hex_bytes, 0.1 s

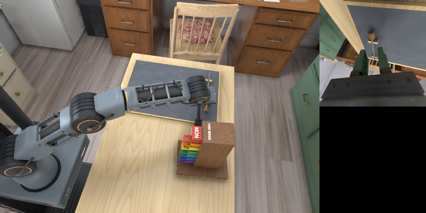R 183 722 518, 32 87 38, -94 32 7, 24. Base. Camera 809, 1 83 56, 100 -1 0

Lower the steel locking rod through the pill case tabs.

8077CC8408557D4863BE1800800800
